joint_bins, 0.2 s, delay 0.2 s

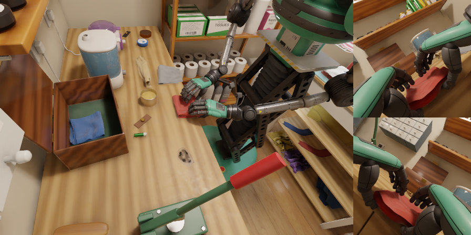R joints 2 33 -62 92 -93 -34 125, 371 -23 14, 60 32 -74, 69 28 67, 54, tips 15 13 124, 21 82 125, 4 83 125, -13 82 122, -27 83 110. L joints -26 3 -14 93 -41 15 37, 367 44 12, 59 -32 -74, -69 27 -67, 54, tips 15 -13 124, 21 -83 125, 4 -81 125, -13 -81 122, -27 -83 109. Torso joints 441. Base. Camera 649 510 614, -24 -58 -78, -96 27 10

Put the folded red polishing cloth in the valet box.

126 129 131 133 138 131 118 108 128 131 128 128 125 128 128 126 128 128 126 128 128 126 128 127 132 125 133 128 121 131 110 128 126 128 128 130 128 128 131 128 128 130 128 128 130 128 128 128 128 128
